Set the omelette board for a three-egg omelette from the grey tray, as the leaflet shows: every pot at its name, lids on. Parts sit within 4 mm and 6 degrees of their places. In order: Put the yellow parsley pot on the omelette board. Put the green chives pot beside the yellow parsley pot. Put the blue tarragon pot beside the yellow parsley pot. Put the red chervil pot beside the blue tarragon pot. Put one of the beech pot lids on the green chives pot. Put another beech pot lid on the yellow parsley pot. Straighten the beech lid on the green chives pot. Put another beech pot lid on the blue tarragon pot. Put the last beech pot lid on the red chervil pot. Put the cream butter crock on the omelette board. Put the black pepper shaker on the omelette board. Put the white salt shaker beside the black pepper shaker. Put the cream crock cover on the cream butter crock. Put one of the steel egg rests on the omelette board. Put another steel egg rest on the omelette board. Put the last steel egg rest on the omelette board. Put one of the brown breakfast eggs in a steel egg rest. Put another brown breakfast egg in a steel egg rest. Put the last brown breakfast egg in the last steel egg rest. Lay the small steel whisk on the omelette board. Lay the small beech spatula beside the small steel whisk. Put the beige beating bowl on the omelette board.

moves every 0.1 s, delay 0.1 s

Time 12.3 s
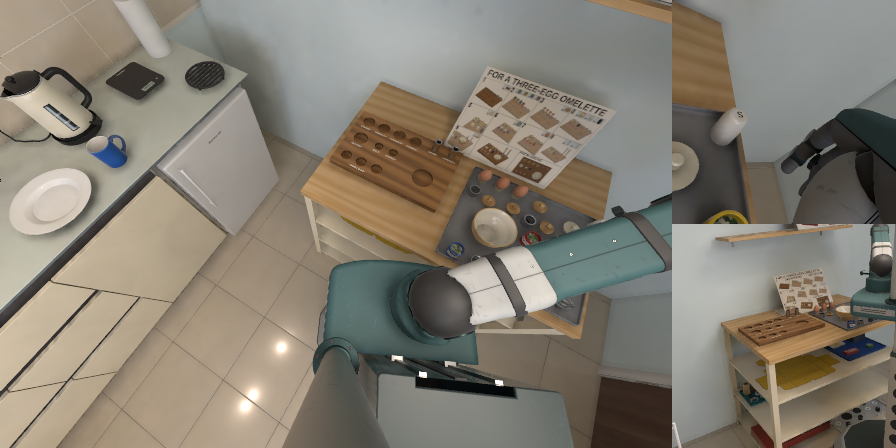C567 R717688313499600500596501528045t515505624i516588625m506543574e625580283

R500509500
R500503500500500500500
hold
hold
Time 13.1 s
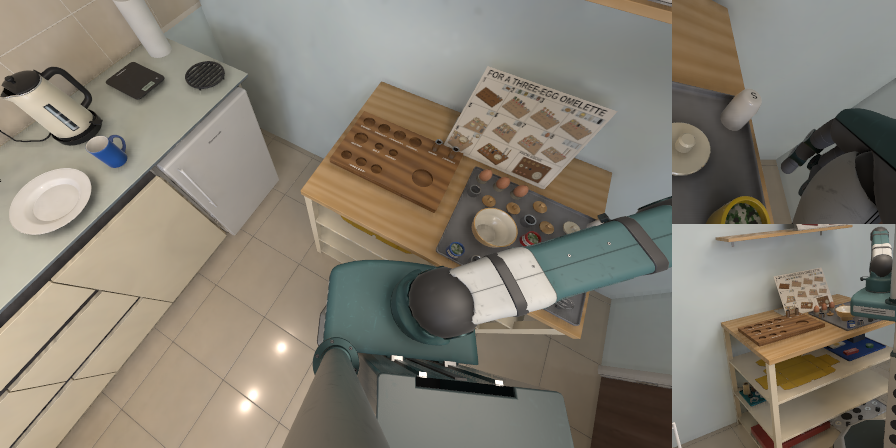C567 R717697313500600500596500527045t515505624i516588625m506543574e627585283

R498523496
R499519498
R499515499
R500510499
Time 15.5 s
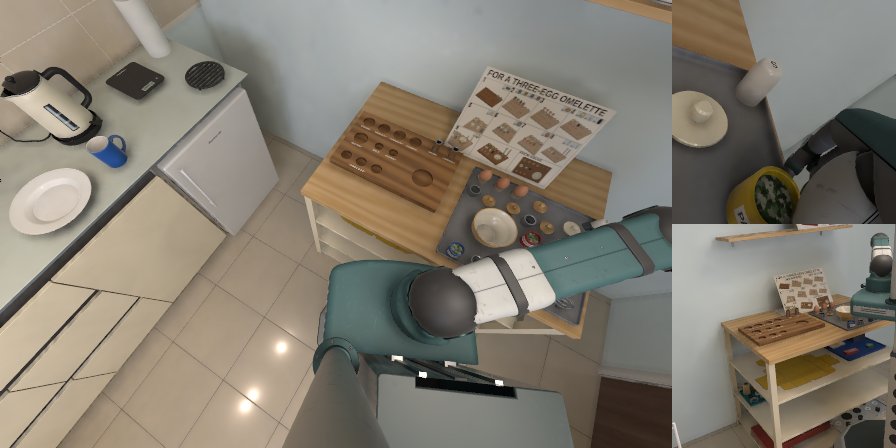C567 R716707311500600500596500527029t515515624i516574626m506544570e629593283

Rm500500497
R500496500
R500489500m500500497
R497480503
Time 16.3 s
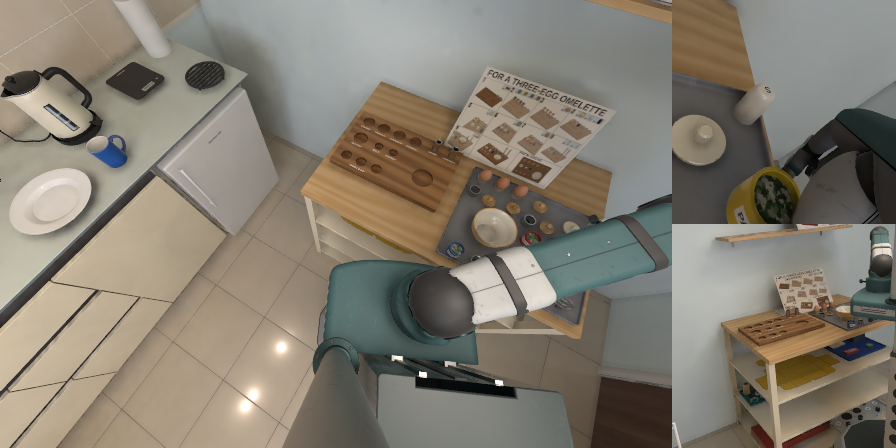C567 R712697315500600500596500529029t515515624i515574625m506544564e625583284

R459494536500492500500
R459494536500492500500
R458494537500491501500
R458493538500491501500
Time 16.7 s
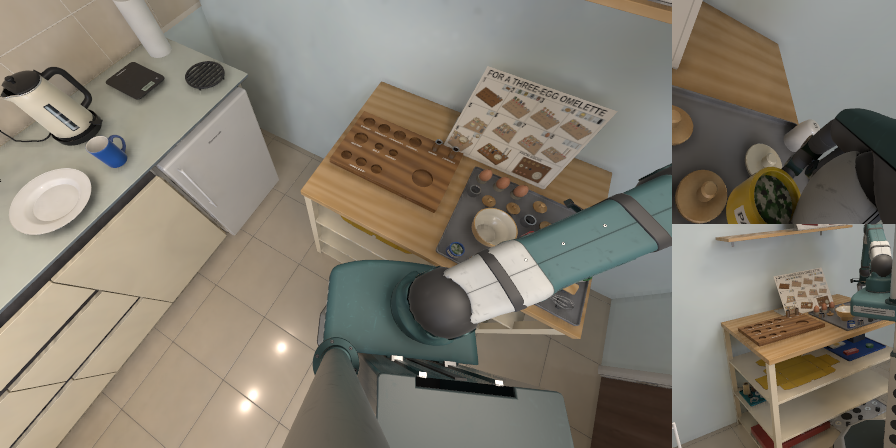C567 R695694329500600500592500540029t515515624i515574625m506545563e619574291

R459493538500491501500
R458494537500490500500
R458494537500490500500
R458494538500490501500
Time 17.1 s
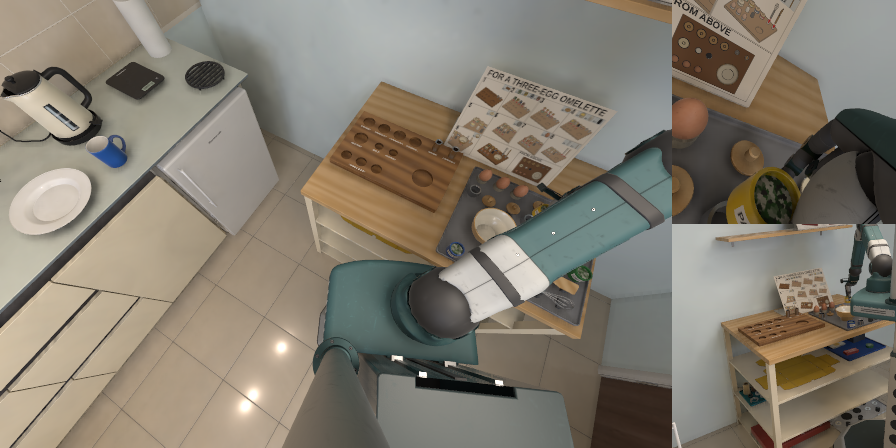C567 R678691344500600499585500553029t515515624i515574625m506545563e611567299

R458494538500490501500
R458493538500490500500
R458494537500490500500
R458494537500490501500
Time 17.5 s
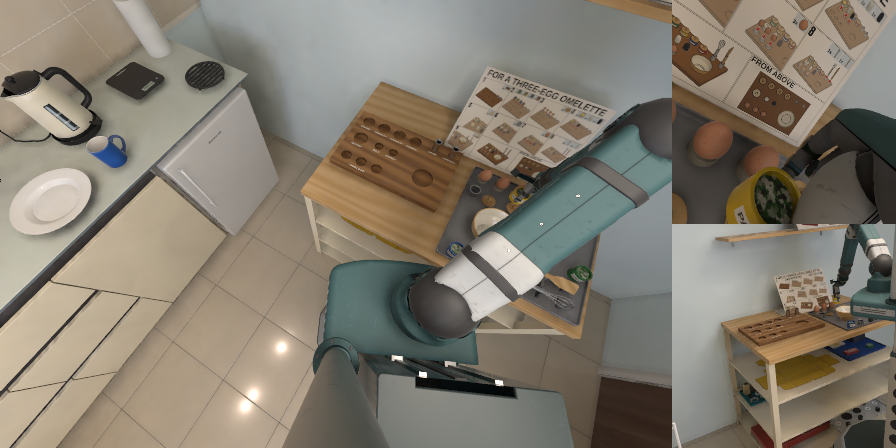C567 R660689359500600499576500565029t515515624i515574625m506545563e602563306

R458493538500490501500
R458494538500490500500
R457494537501489500500
R457495537500489500500
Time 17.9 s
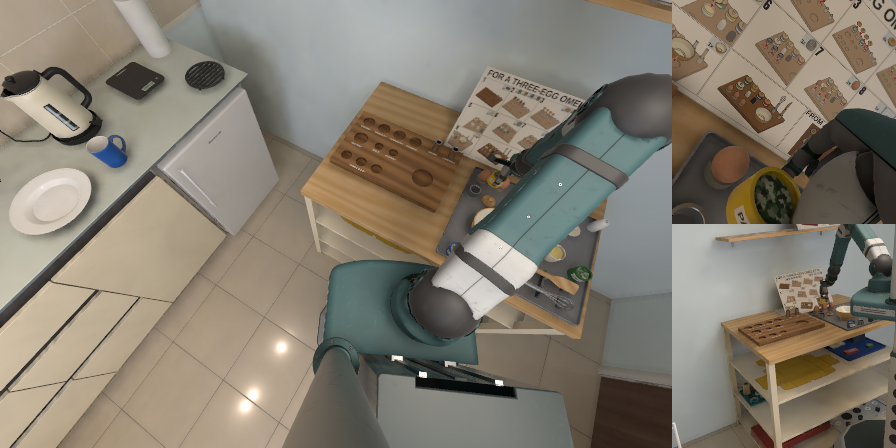C567 R645686373500600499567501574029t515515624i515574625m506545563e594561312

R457496537500490500500
R457497537500490501500
R457498537500490500500
R457499537501490500500
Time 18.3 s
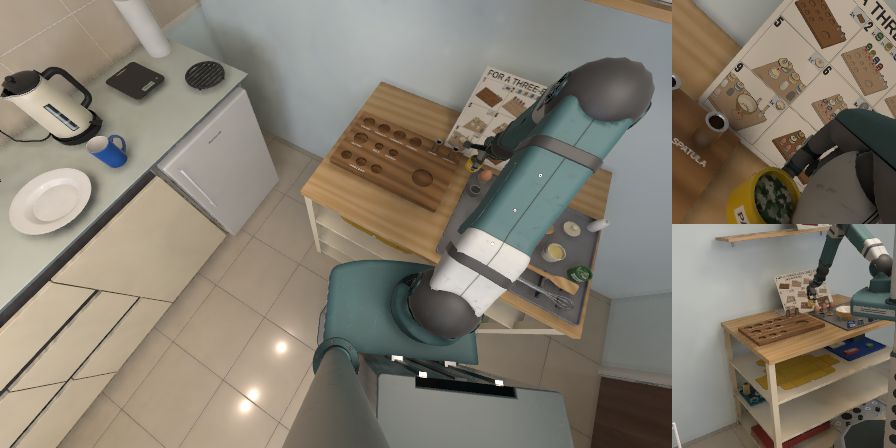C567 R625684390500600499553501585029t515515624i515574625m506545563e585561319

R457501537501490500500
R457503537500491500500
R457503537500491500500
R457504536500491500500
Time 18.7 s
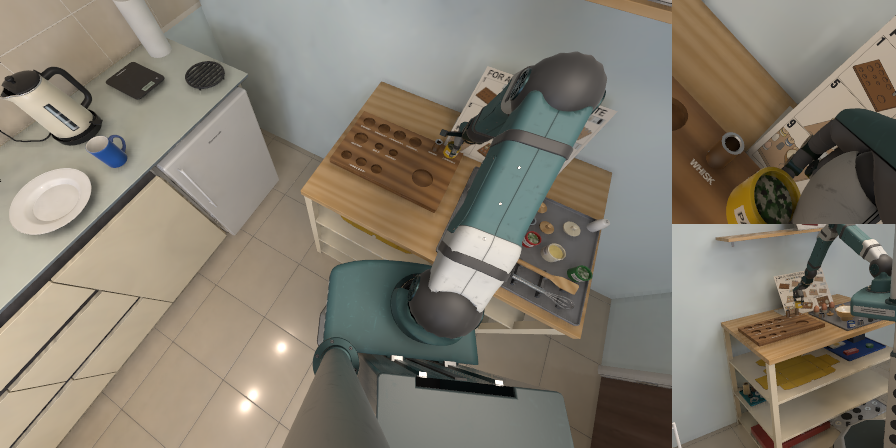C567 R610685403500600499541500591029t515515624i515574625m506545563e577564326

R457505536501491500500
R458507536501491500500
R457509536500492500500
R458510536500492500500
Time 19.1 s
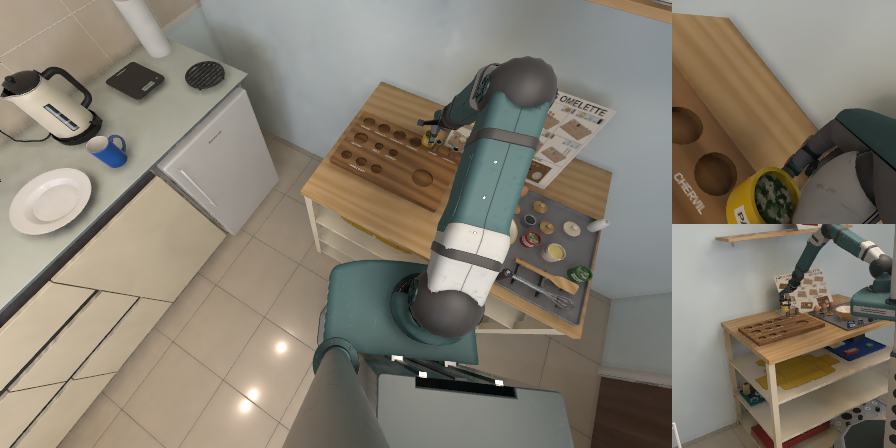C567 R590687420500600499527500596029t515515624i515574625m506545563e569571333

R458510535501492500500
R459511535501493500500
R459513534501493500500
R462513532501494500500
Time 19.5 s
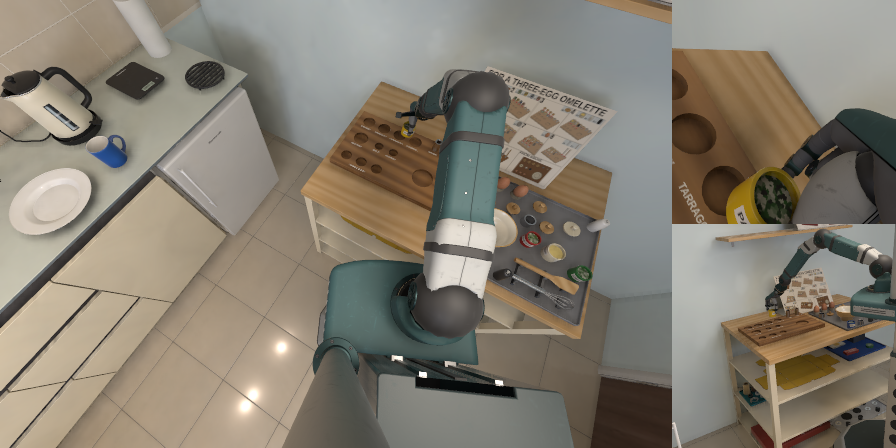C567 R573692436500600499515501599029t515515624i515574625m506545563e561583340

R466512529501495500500
R473509523501496500500
R480506516501497500500
R489503509
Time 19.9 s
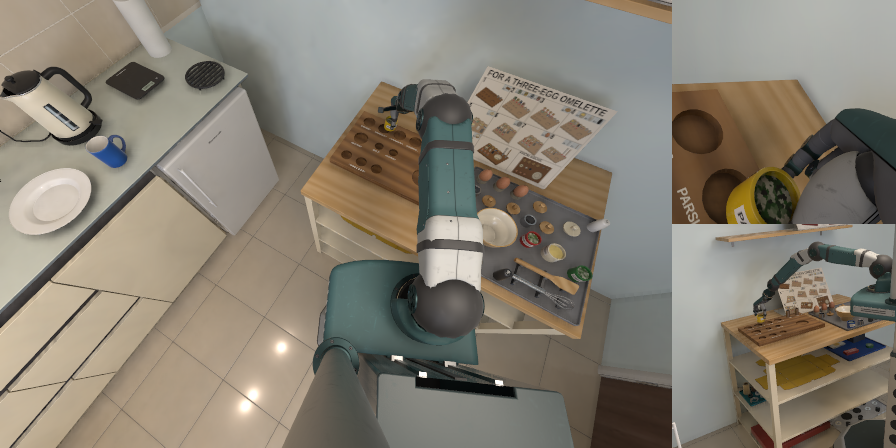C567 R558697448500600499507500600029t515515624i515574625m506545563e555597345

R495501503
R499500500500500500500
hold
hold
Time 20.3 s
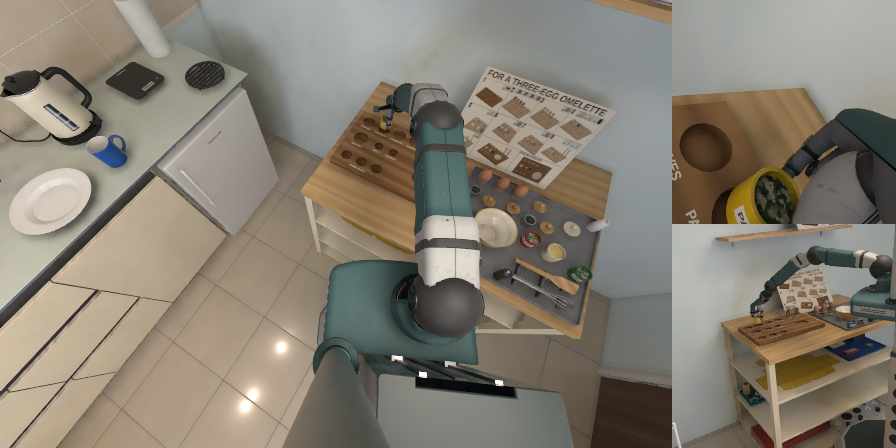C567 R555698450500600500505500600029t515515624i515574625m506545563e554600345

R500501500
R499503500501500500500
R499505499
R499506499501500500500
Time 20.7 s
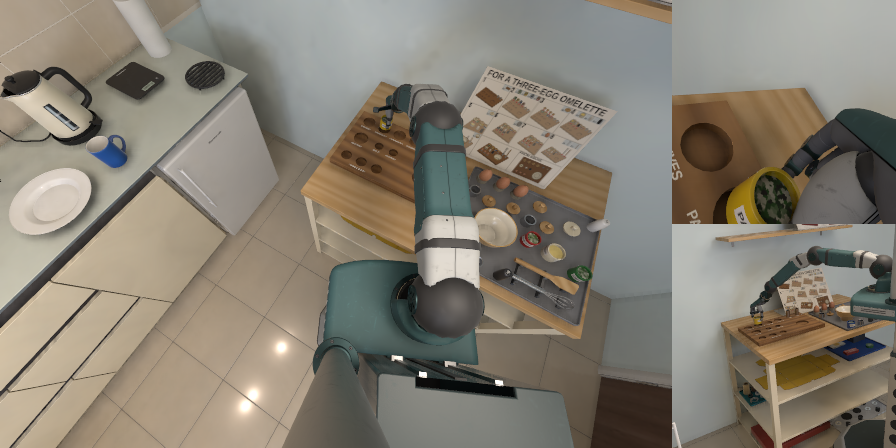C567 R555699450500600500505500600029t515515624i515574625m506545563e553601345

R500505500
R500506500501501500500
R500506499
R500506499501500500500
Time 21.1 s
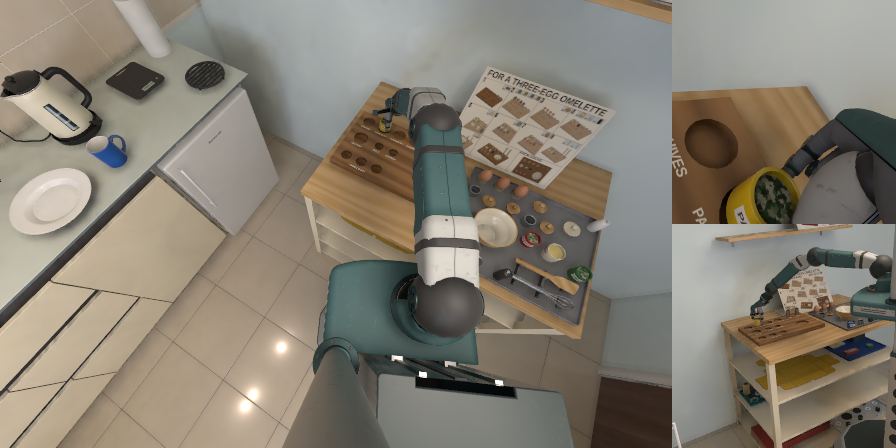C567 R555702450500600502506498600029t515515624i515574625m506545563e553602346

R500505500
R500507500
R500500500
hold
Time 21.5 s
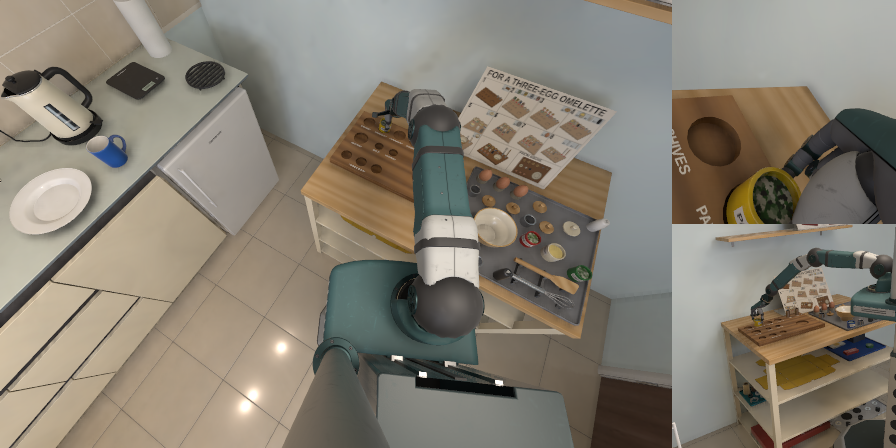C567 R555702450500600503506497600030t515514624i515572625m506545563e553603346

hold
R500500500
hold
hold
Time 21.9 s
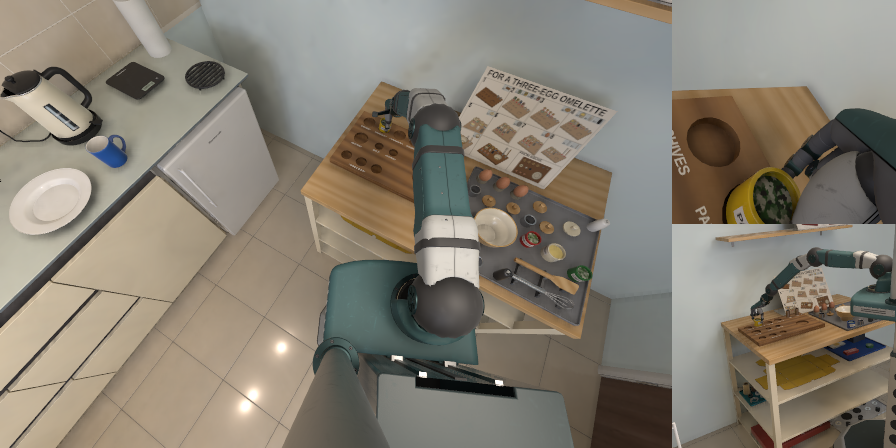C567 R555702450500600503506498600030t515514624i515573625m506545563e553602346

R500497500
R500494500
R500493500
R500493500499501501500
Rt499515498
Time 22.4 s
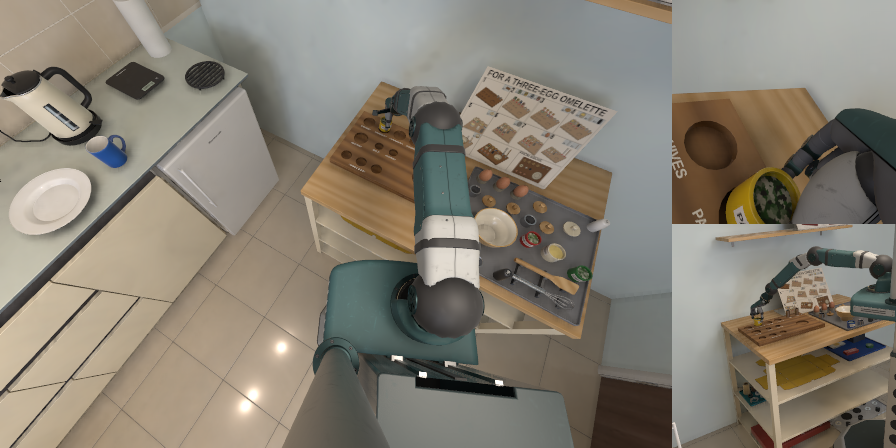C567 R555700450500600502506498600030t515514624i515573625m506545563e553601345

R500498500500500500500
hold
R500499500
hold
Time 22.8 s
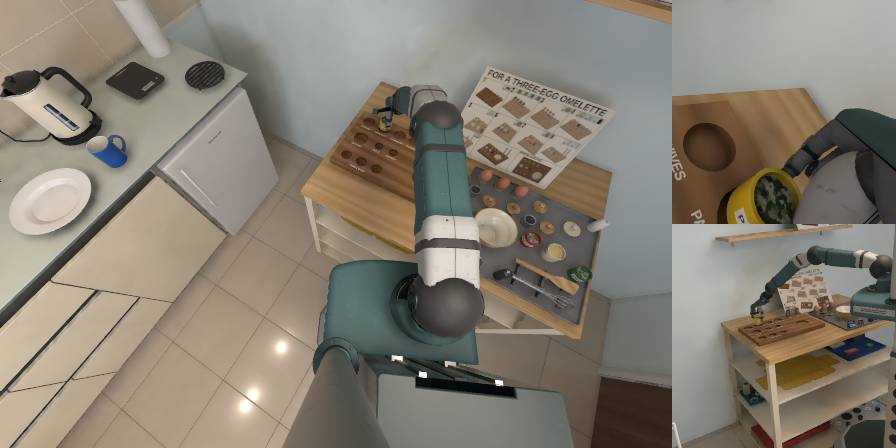C567 R555699450499600502506498600029t514514624i515573625m506545563e553600345

hold
R500500500t502515498
R500502499498501501500
R499503499498502502500
R499505499498502502500
